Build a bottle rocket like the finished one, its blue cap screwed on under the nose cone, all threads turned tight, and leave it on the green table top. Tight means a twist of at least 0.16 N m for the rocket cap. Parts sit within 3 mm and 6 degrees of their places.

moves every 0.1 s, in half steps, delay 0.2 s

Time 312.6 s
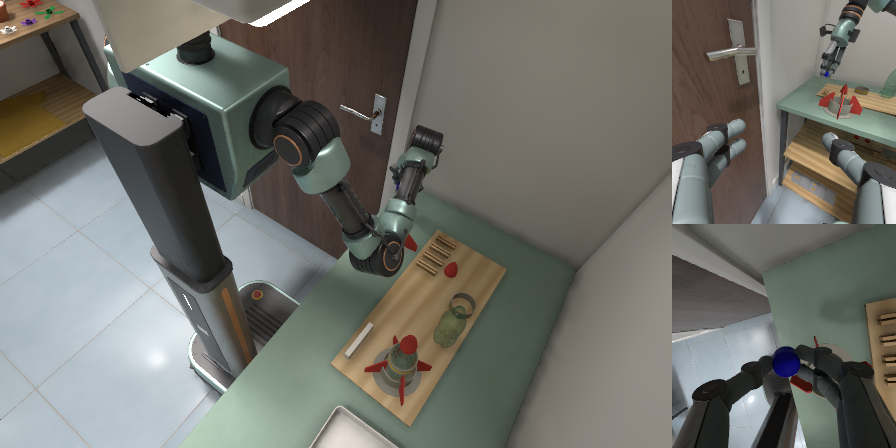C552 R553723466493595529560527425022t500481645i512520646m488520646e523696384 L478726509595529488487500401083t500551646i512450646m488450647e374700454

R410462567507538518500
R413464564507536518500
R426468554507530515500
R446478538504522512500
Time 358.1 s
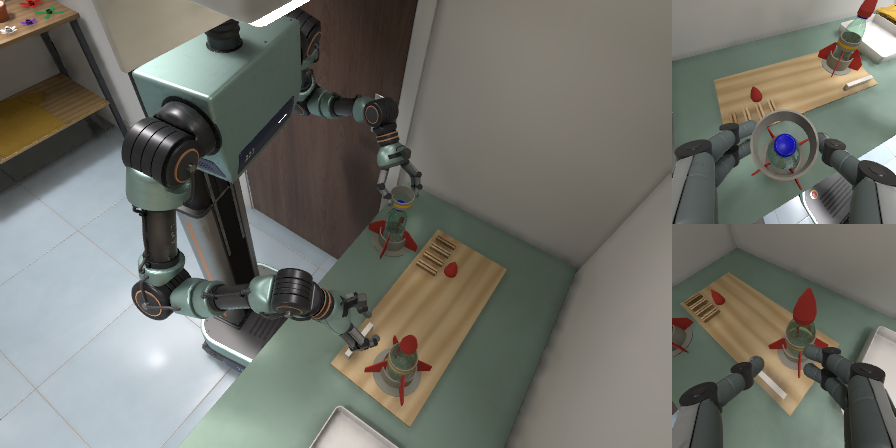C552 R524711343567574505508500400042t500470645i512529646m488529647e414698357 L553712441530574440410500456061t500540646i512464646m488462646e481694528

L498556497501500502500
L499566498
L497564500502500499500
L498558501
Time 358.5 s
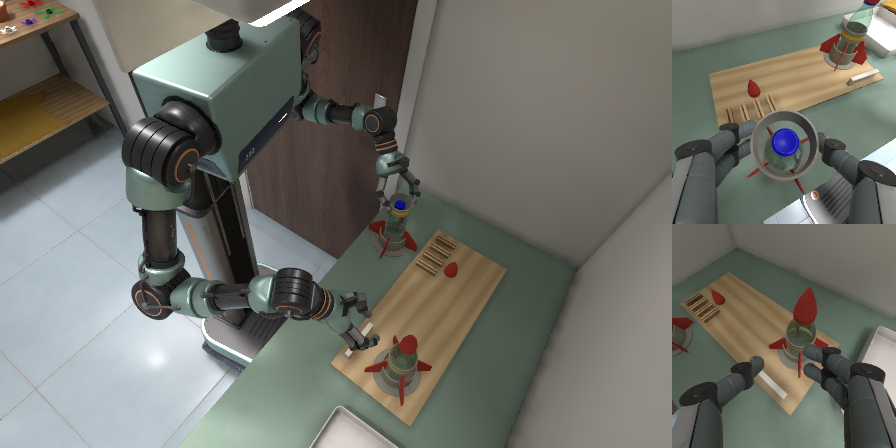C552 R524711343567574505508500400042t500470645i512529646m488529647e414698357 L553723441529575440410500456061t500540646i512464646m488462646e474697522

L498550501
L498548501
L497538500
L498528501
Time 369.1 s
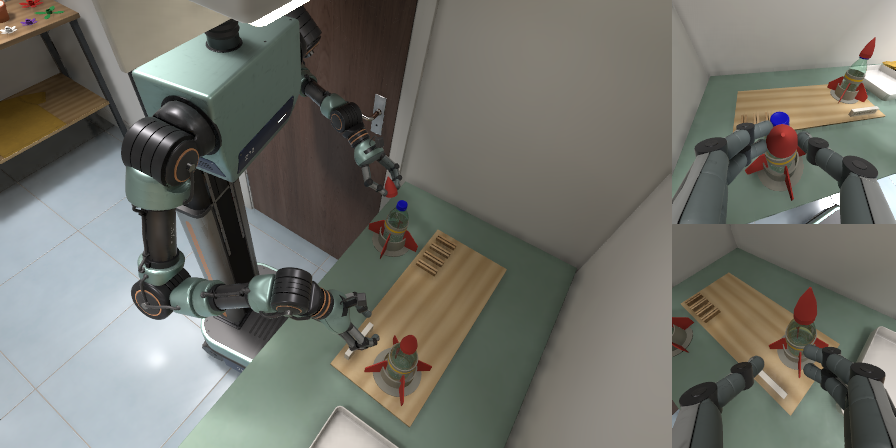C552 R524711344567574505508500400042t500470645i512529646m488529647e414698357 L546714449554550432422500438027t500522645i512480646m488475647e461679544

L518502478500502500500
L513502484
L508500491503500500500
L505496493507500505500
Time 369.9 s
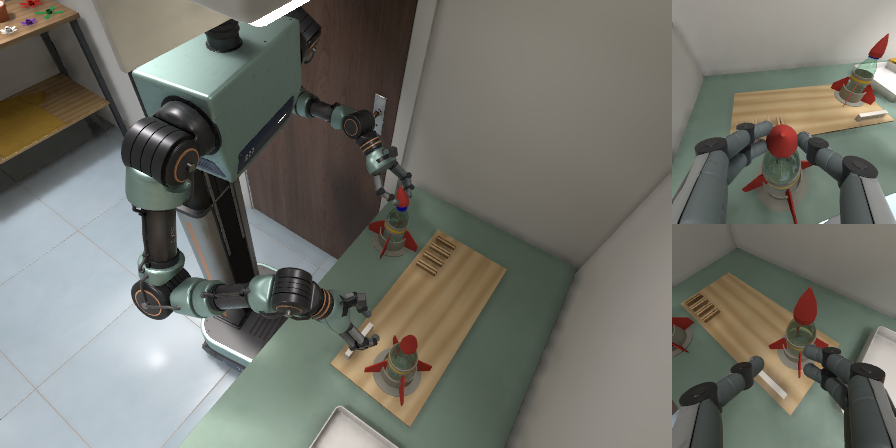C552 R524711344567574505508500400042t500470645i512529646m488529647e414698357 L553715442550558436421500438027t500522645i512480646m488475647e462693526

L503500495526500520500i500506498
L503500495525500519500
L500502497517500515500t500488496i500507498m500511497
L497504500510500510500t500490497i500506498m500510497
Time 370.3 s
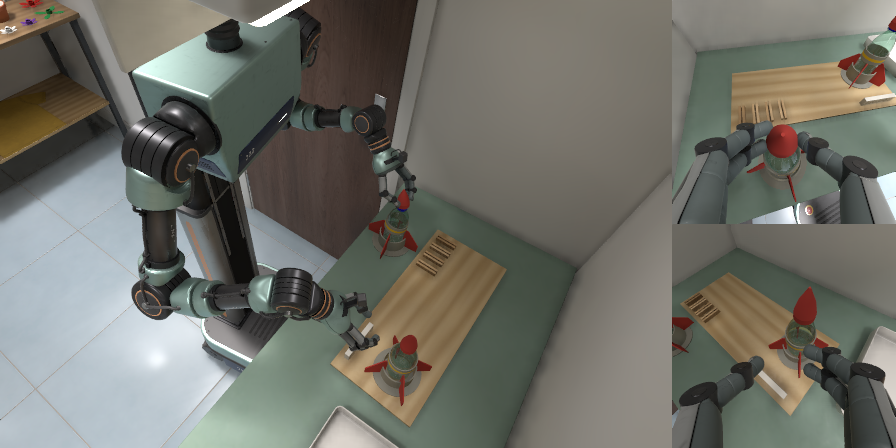C552 R524711343567574505508500400042t500470645i512529646m488529647e414698357 L554715441541575448421500438027t500522645i512480646m488475647e468701508

L497508502
L498510504
L498508504
hold
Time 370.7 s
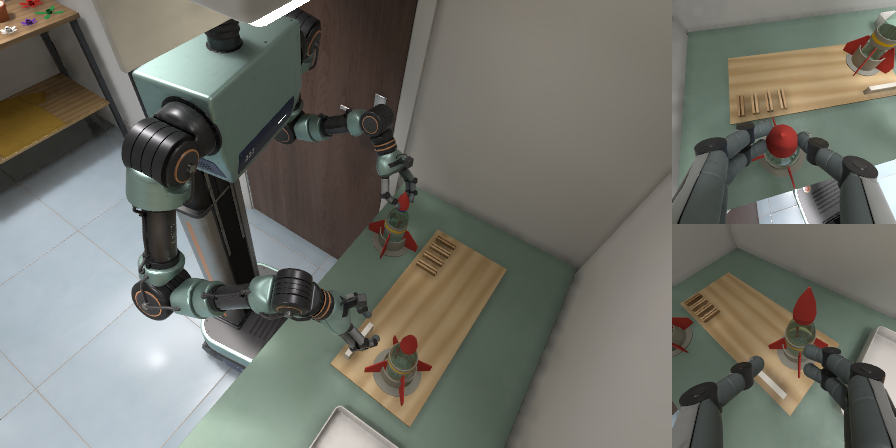C552 R524711343567574505508500400042t500470645i512529646m488529647e414698357 L554717440536581453421500438027t500522645i512480646m488476647e469702504

Lt500488496i500508498m500511497
Lt500486495m500512496
Lt500489496i500507498m500509497
Lt500497499i500502499m500503499
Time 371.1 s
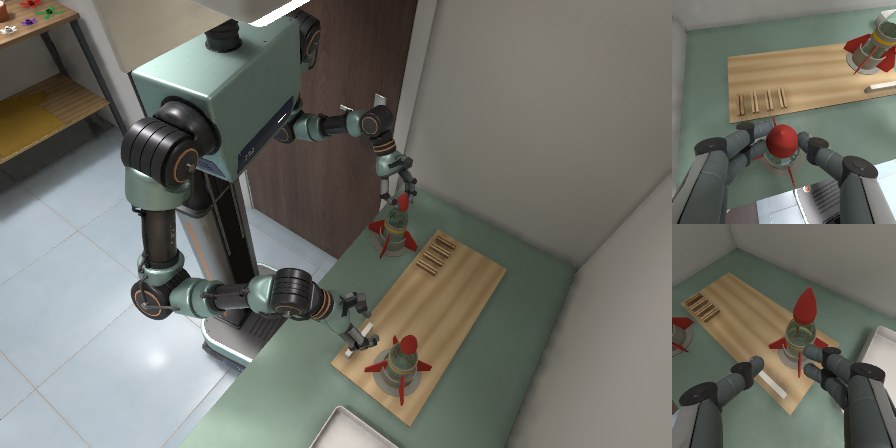C552 R524711343567574505508500400042t500470645i512529646m488529647e414698357 L554717440536581453421500438027t500521645i512480646m488476646e469702504

Lt500501500i500499500m500499500
Lt500503500i500498500m500498500
Lt500503500i500497500m500497500
Lt500504500i500496500m500496500
Lt500511500i500489500m500491500
Lt500509500m500494500
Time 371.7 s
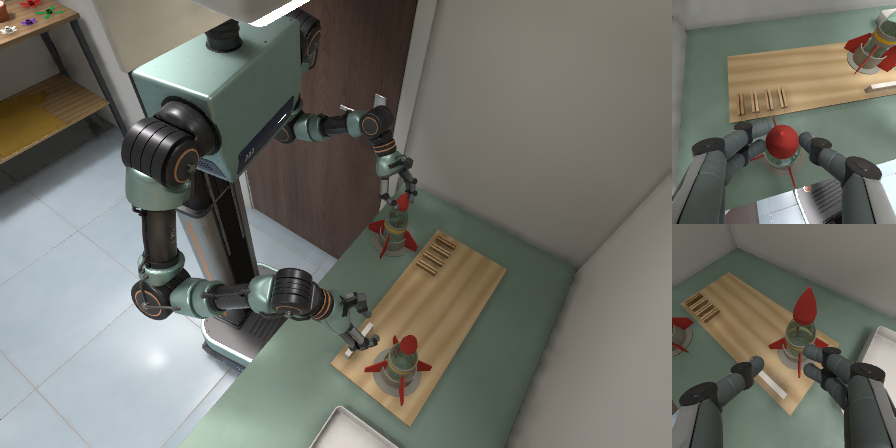C552 R524711343567574505508500400042t500470645i512529646m488529647e414698357 L554718440536581453421500438034t500525645i512477647m488472646e469702504

Li500493500m500497500
hold
L495498504
L487492516
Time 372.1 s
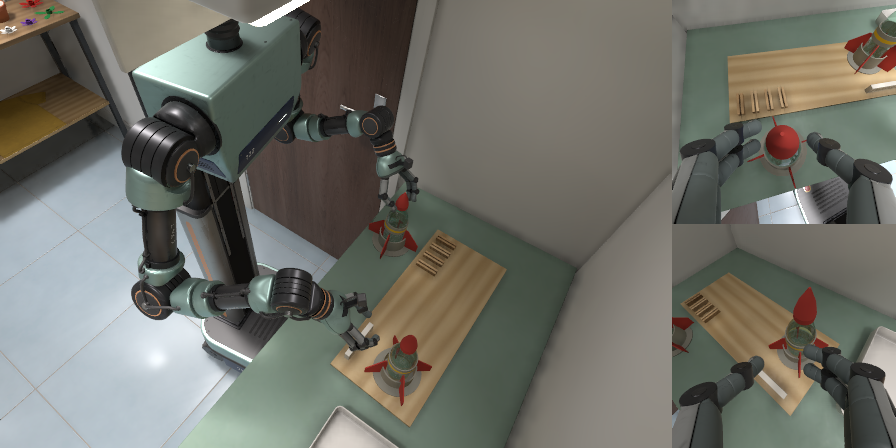C552 R524711343567574505508500400042t500470645i512529646m488529647e414698357 L554718440536581453421500438050t500534645i512468647m488467646e469702504

L475486533499500498500
L466498547492500493500
L461514554484500487500
L460524552478500485500
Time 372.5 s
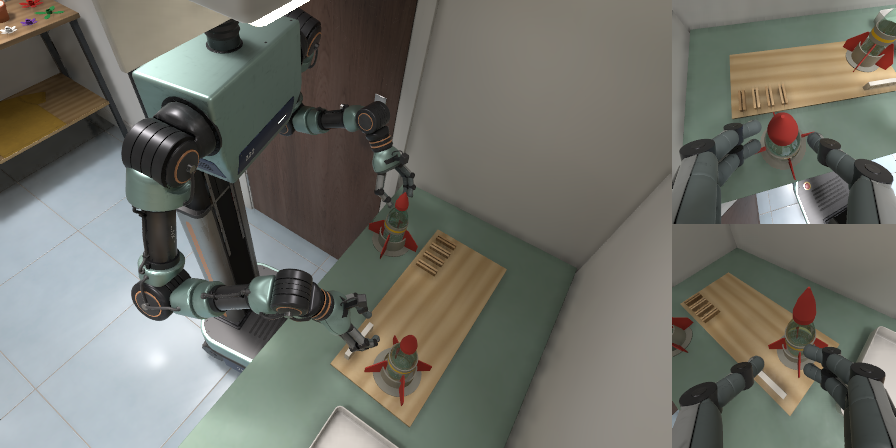C552 R524711343567574505508500400042t500470645i512529646m488529647e414698357 L550717446538579452421500438050t500534645i512467647m488467646e468697520

L459526548476500483500
L461526544478500482500
L465524536479500483500
L468522528480500485500
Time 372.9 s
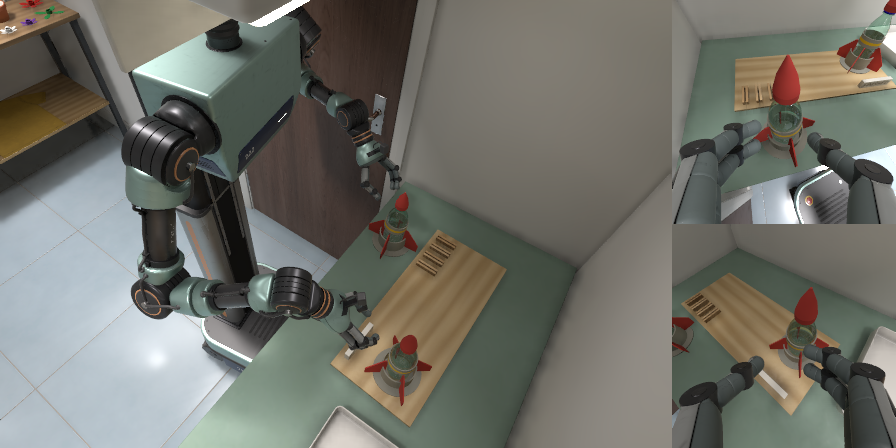C552 R524711344567574505508500400042t500470645i512529646m488529647e414698357 L542722457547566441422500438050t500534645i512467647m488467646e466672552

L478512517
L491502507496500495500
hold
hold
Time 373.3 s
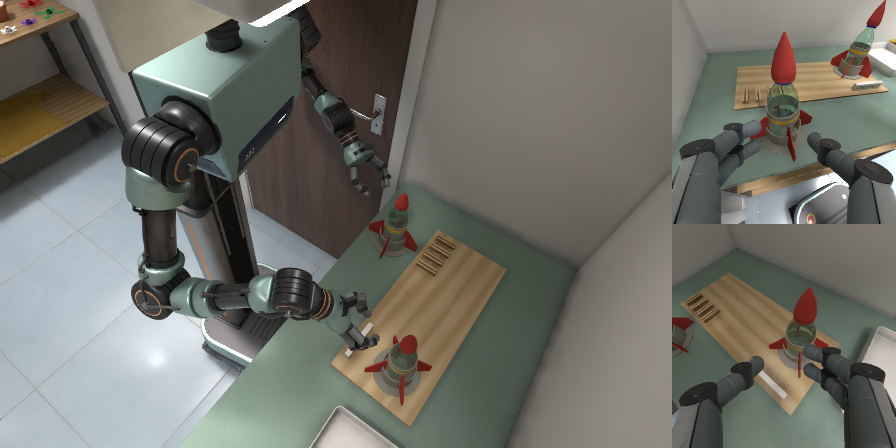C552 R524711344567574505508500400042t500470645i512529646m488529647e414698357 L537725460551557436421500438050t500534645i512467647m488467646e463664558

hold
hold
L511506491500508500500t500509500i500491500m500491500
L523516481499516498500t500517500i500483500m500483500
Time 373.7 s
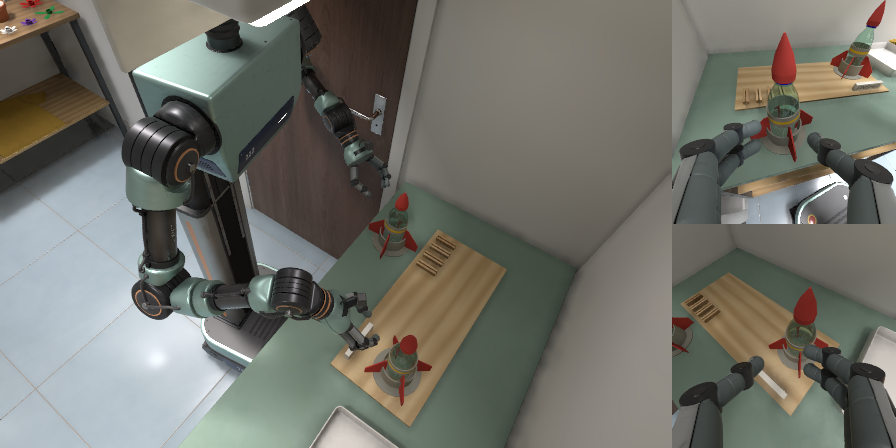C552 R524711344567574505508500400042t500470645i512529646m488529647e414698357 L538725460551557436421500438050t500534645i512467647m488467646e463664558

L536522474499520498500
L539524472499522498500t500510500
L536522471497522500500
L528518475497518500500i500498500
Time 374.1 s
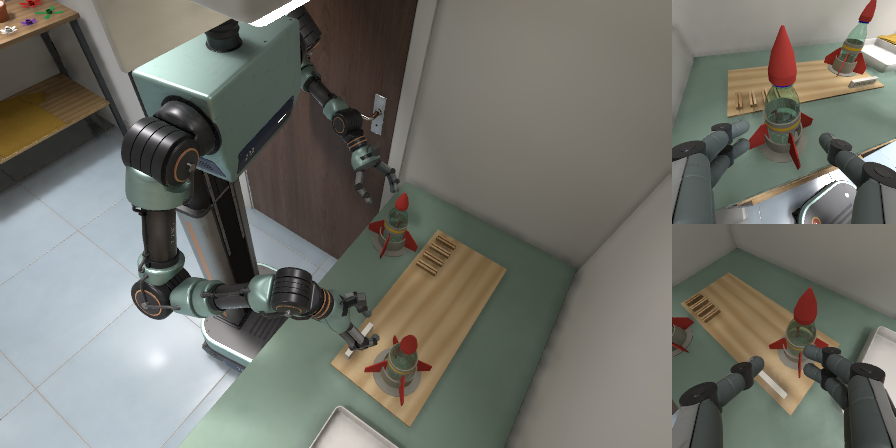C552 R524711344567574505508500400042t500470645i512529646m488529647e414698357 L544729456542557429414500449081t500550645i512452647m488452647e467673552

L518510483500514500500
L507504492
hold
hold
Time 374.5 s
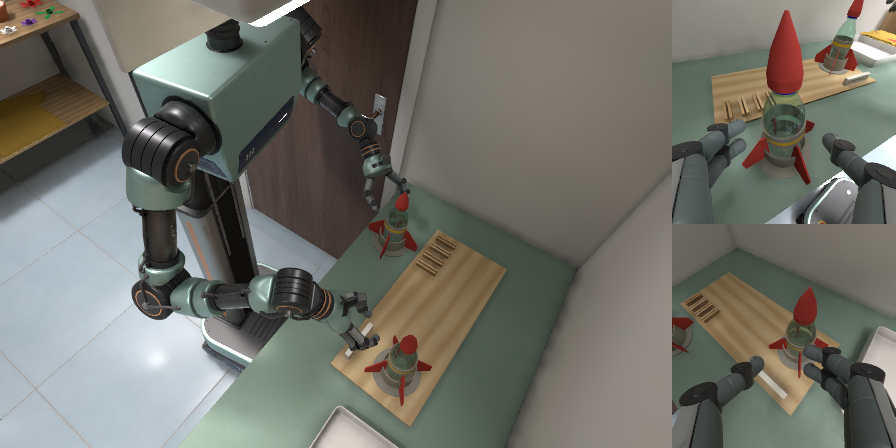C552 R524711343567574505508500400042t500470645i512529646m488529647e414698357 L548732452535556425409500458084t500551645i512450647m488450646e470680547

hold
hold
L507510489498500507500
L514522476497500512500
L518528468497498515500
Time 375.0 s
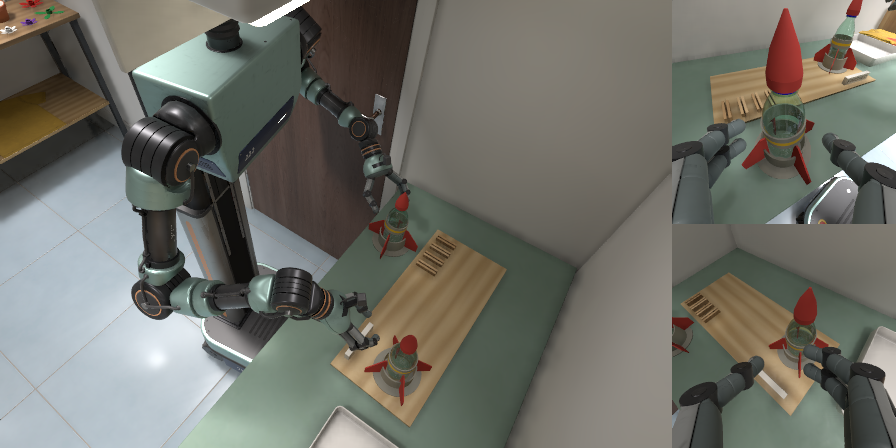C552 R524711344567574505508500400042t500470645i512529646m488529647e414698357 L549733451534556425409498458084t500551645i512450647m488450646e470681545

L516528469497500515500
L511524476497500510500
L508518481498500504500
L505514483
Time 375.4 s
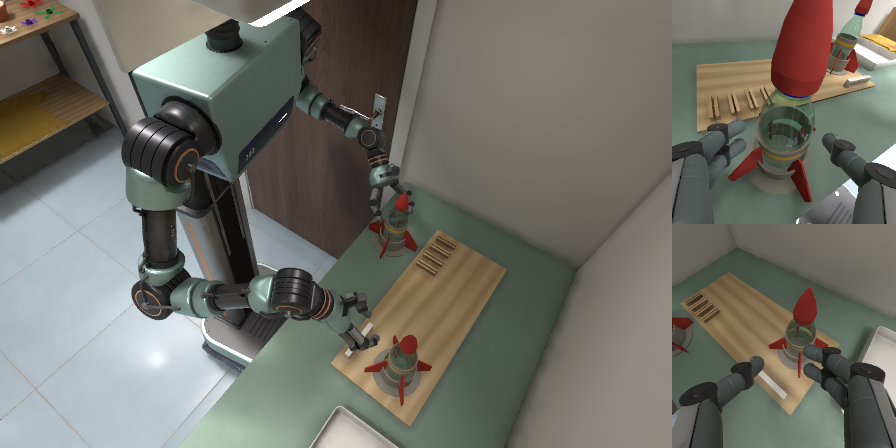C552 R524711343567574505508500400042t500470645i512529646m488529647e414698357 L552739445529557423410488458084t500551645i512450647m488450646e471691533

L505510483
L503506490
hold
hold
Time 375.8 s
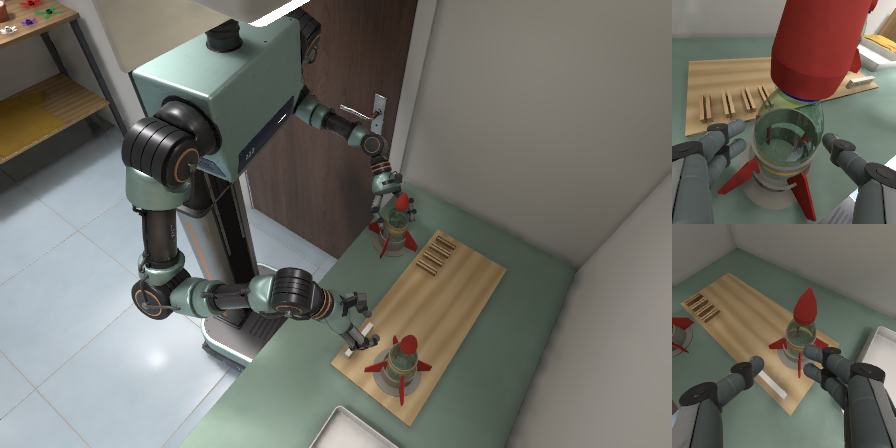C552 R524711343567574505508500400042t500470645i512529646m488529647e414698357 L553742441529557423410488457084t500551645i512450647m488450646e470694527

L498498501t500495500i500504500m500505500
Lt500487500i500511500m500512500
Li500512500m500512500
Li500512500m500511500
Lt500502500i500505500m500501500
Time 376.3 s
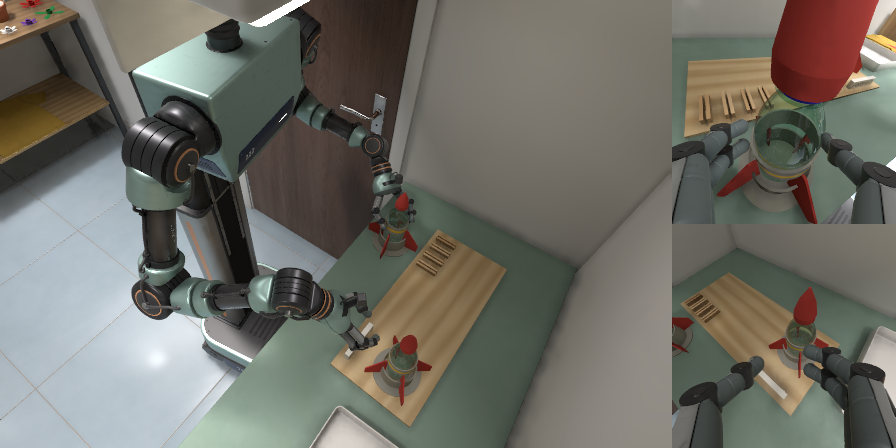C552 R524711343567574505508500400042t500470645i512529646m488529647e414698357 L554742441529557423410488457066t500542646i512458647m488459646e470694527

Lt500498500i500501500m500501500
Lt500492499i500503499m500504500
Lt500486498i500506499m500509499
Lt500487498i500508499
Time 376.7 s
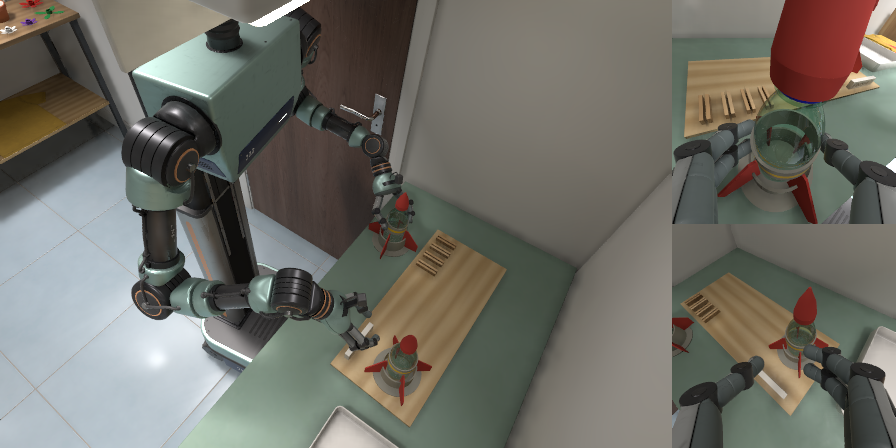C552 R524711343567574505508500400042t500470645i512529646m488529647e414698357 L554742441529557423410488457063t500541645i512461647m488460647e470694527

L497496500502500496500t500487498i500510499m500512499
L497492500503500490500
L496490501501500489500i500510499
L496490501501500489500
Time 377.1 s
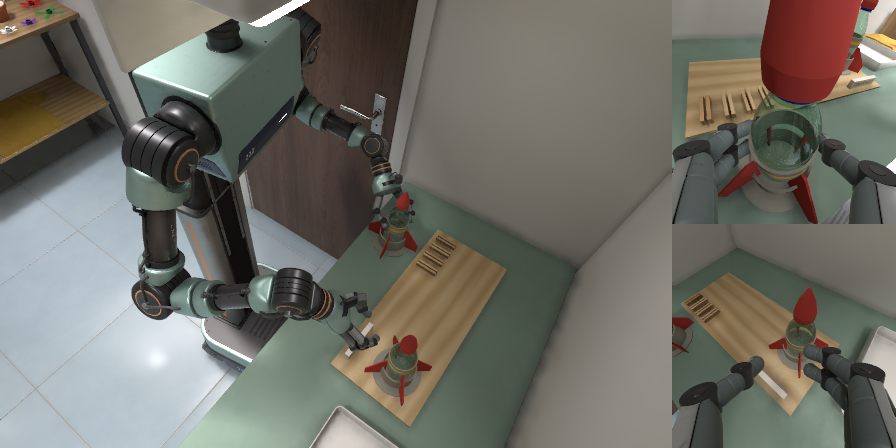C552 R524711343567574505508500400042t500470645i512529646m488529647e414698357 L554741441530557424410491457061t500540645i512462647m488461647e469694527

L496492501503500488500
L496492501504500489500
L497494500502500493500
hold
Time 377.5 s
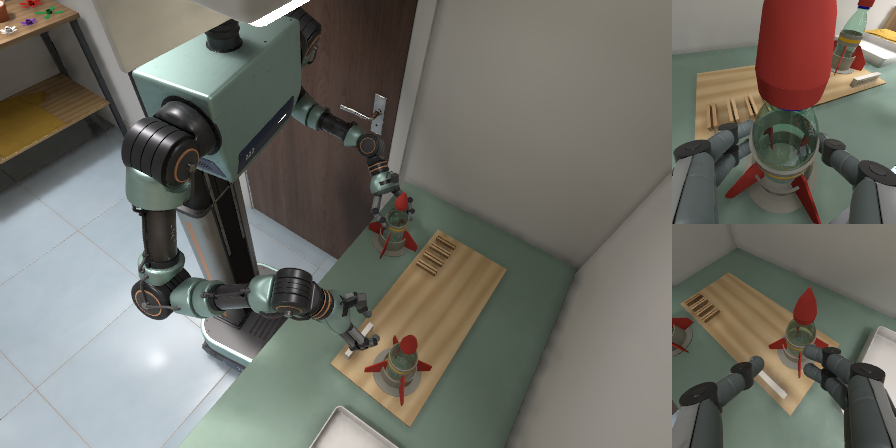C552 R524711343567574505508500400042t500470645i512529646m488529647e414698357 L553740441535556425410499457061t500540645i512462647m488461647e466693527

hold
hold
L497502500501500502500
L497506500503500500500
L497506500
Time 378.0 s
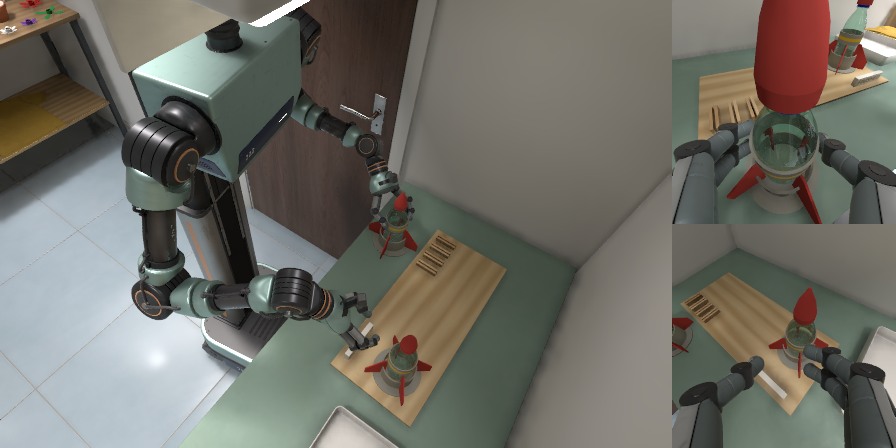C552 R524711343567574505508500400042t500470645i512529646m488529647e414698357 L553740441535556425410500457061t500540645i512462647m488461647e466694527

L498506501
hold
hold
hold
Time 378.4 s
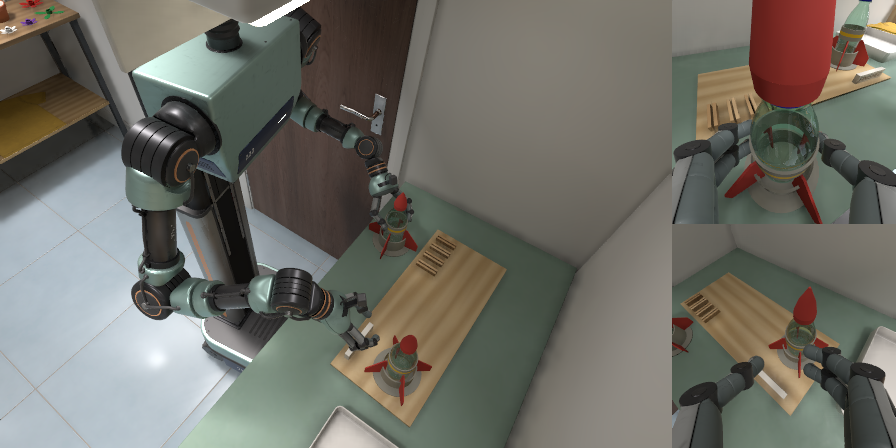C552 R524711343567574505508500400042t500470645i512529646m488529647e414698357 L553741441536557426410501457061t500540645i512462647m488461647e466694526

Lt500493499i500505499m500506499
Lt500499500i500501500m500500501
Lt500502500i500498500m500498500
Lt500503500i500497500m500497500
Lt500503500i500496500m500496500
Lt500507500i500492500m500493500
Lt500509500i500491500m500492500
Lt500507500
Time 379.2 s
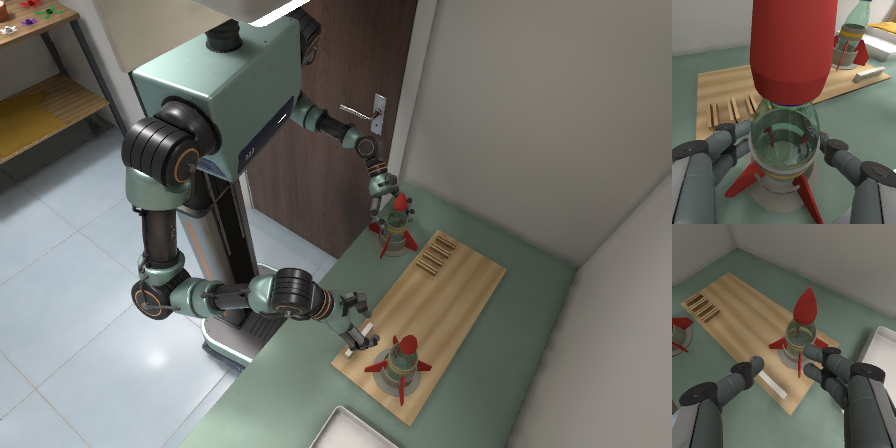C552 R524711343567574505508500400042t500470645i512529646m488529647e414698357 L553741441535557426410501457071t500544645i512457647m488457647e466694526

hold
hold
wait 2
L495496507
L489490519
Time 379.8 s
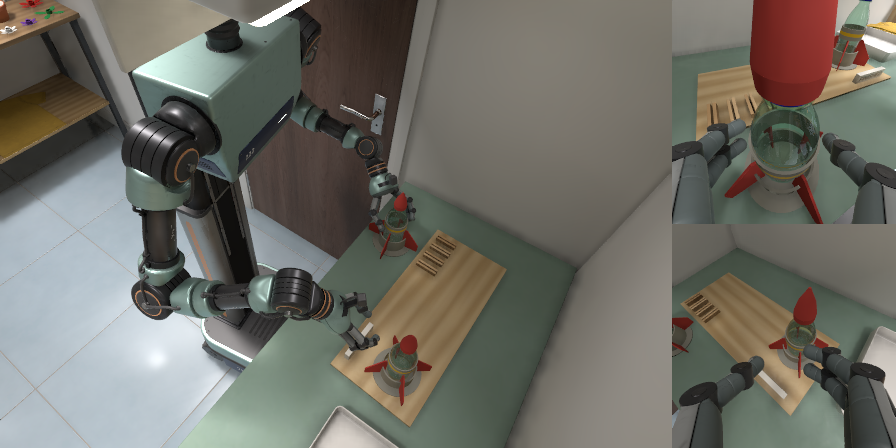C552 R524711343567574505508500400042t500470645i512529646m488529647e414698357 L553741441535557426410501457083t500551645i512451647m488451647e466694526

L483484534500498500500
L480480542501494502500
L474472544500490500500
L468462546500484500500
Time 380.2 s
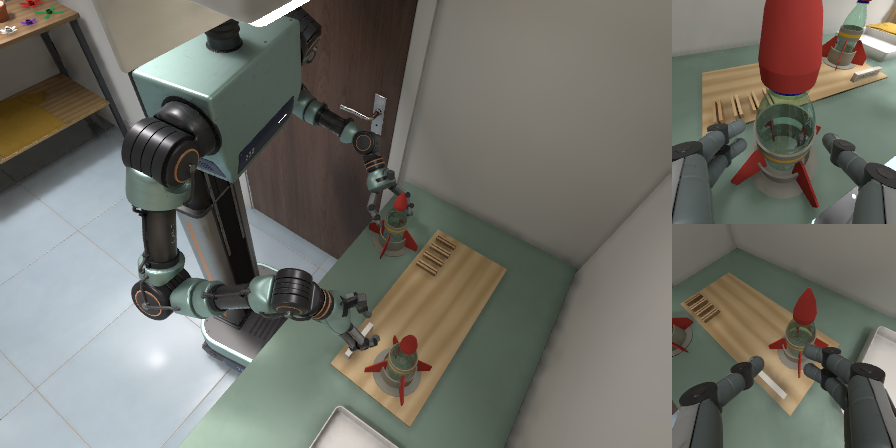C552 R524711343567574505508500400042t500470645i512529646m488529647e414698357 L550738447537557427410501456084t500551645i512451647m488451647e465689535

L461458544500482500500
L456456540500480500500
L456460535497480500500
L463466527497484500500
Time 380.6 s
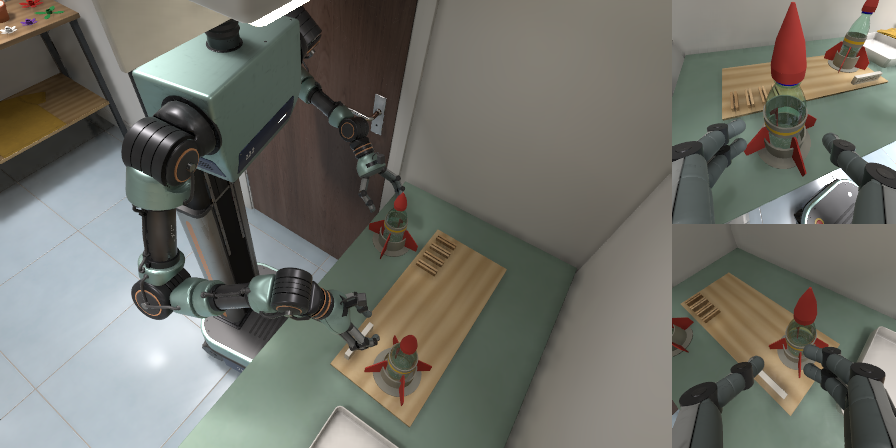C552 R524711344567574505508500400042t500470645i512529646m488529647e414698357 L543730456545558432416501445084t500551645i512451647m488451647e463674550

L472474517498488501500
L488486507
L497496502
hold
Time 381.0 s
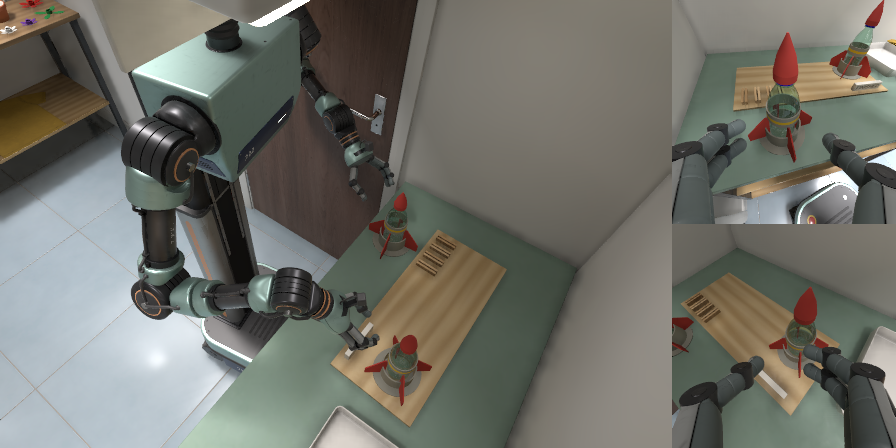C552 R524711344567574505508500400042t500470645i512529646m488529647e414698357 L537725460550557435421500438084t500551645i512451647m488451647e463664557

hold
hold
hold
hold
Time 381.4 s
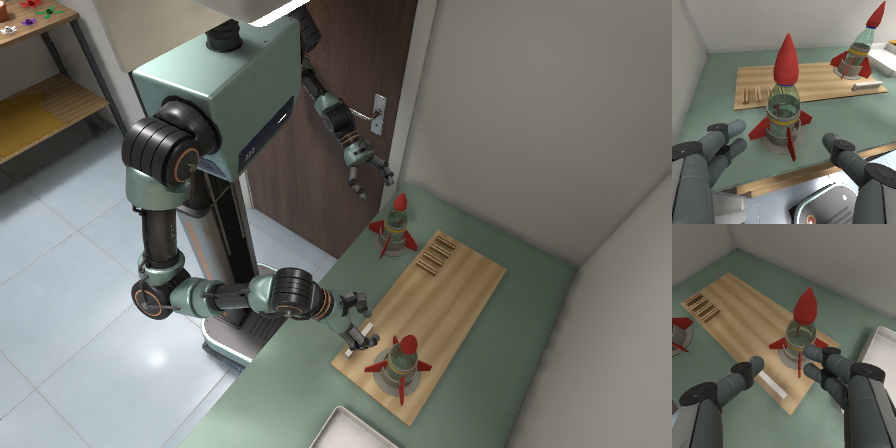C552 R524711344567574505508500400042t500470645i512529646m488529647e414698357 L537725460551557435421500438084t500551645i512451647m488451647e463664557

hold
hold
hold
hold
